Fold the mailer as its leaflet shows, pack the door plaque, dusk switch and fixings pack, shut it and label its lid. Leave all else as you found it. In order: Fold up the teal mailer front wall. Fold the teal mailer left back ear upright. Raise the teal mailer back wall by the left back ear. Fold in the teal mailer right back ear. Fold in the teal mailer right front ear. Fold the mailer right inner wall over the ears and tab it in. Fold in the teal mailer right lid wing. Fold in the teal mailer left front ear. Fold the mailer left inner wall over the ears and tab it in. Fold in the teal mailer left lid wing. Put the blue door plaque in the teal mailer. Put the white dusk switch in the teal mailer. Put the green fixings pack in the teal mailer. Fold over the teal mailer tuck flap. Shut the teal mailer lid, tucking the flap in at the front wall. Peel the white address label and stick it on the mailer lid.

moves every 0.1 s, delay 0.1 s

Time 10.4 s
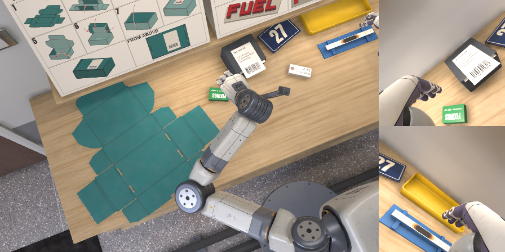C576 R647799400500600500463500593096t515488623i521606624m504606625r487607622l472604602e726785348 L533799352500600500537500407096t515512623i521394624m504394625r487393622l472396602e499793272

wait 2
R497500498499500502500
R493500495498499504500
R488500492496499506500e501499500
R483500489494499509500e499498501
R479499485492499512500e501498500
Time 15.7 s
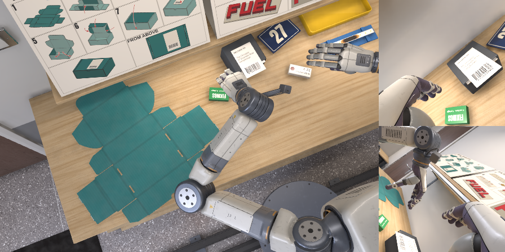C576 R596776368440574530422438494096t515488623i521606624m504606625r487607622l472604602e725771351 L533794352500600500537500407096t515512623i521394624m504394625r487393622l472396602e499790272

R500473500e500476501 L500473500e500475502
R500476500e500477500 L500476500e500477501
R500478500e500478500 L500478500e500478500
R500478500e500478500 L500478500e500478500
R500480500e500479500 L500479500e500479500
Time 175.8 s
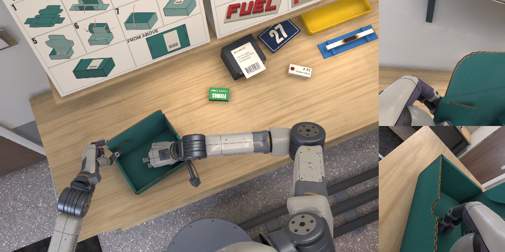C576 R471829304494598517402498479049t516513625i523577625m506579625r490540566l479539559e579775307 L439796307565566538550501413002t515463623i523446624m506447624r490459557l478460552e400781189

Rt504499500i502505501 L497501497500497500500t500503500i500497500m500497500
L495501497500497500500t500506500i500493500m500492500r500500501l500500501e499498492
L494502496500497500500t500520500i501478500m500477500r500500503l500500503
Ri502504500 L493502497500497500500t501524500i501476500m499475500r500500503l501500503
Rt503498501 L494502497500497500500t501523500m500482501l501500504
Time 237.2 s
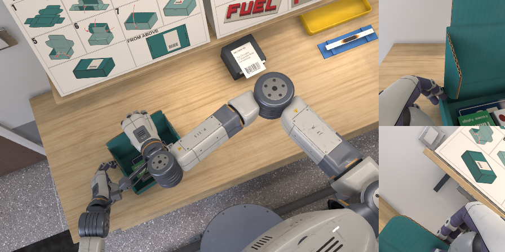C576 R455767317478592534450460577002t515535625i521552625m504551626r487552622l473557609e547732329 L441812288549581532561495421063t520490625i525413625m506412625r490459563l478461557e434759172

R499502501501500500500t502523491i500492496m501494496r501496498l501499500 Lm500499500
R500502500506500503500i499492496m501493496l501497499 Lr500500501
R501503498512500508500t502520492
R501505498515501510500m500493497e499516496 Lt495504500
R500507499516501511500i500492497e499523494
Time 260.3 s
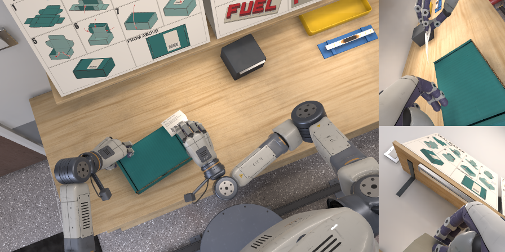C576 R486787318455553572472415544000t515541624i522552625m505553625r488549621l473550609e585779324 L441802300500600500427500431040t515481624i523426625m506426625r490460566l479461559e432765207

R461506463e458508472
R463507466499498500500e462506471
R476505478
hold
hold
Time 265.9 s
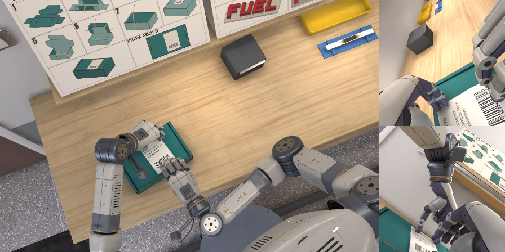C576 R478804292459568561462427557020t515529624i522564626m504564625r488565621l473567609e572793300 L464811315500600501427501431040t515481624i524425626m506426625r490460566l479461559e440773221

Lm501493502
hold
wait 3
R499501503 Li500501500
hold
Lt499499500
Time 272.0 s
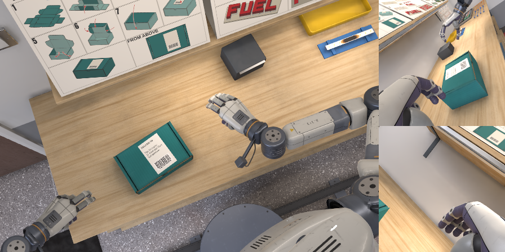C576 R517798336464586535437450559060t515509624i521584626m504584625r488585622l473587610e630764330 L415795262523594526438535430070t515496625i524411626m506410625r490460566l479461559e433753170

hold
hold
hold
hold
hold
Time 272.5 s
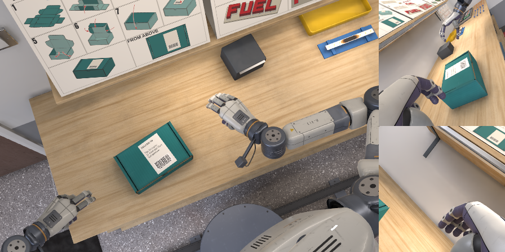C576 R517798336464586535437450560060t515509624i521584626m504584625r488585622l473587610e630764330 L415795262522594525438534430070t515496625i524411626m506410625r490460566l479461559e433753170

hold
hold
hold
hold
hold
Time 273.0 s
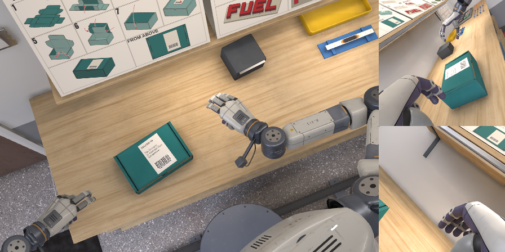C576 R517798336464586535437450560060t515509624i521584626m504584625r488585622l473587610e630764330 L415795262522594525438534430070t515496625i524411626m506410625r490460566l479461559e433753170

hold
hold
hold
hold
hold
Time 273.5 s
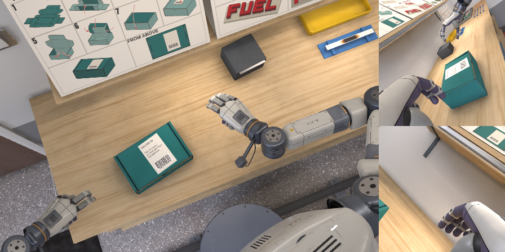C576 R517798336464586535437450560060t515509624i521584626m504584625r488585622l473587610e630764330 L415795262522594525438534430070t515496625i524411626m506410625r490460566l479461559e433753170

done
